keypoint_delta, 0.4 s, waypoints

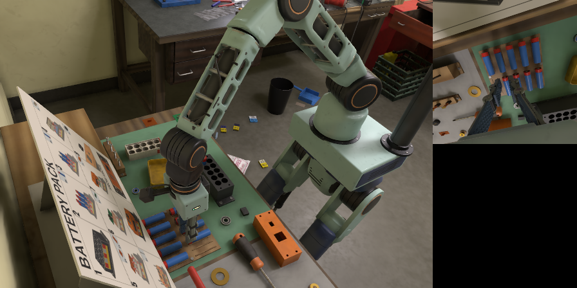R 8 733 491, 7 100 4, -51 1 86, 20. Base. Camera 795, 7 67 74, 99 -11 0

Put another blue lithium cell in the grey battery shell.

R500533500 B500500500
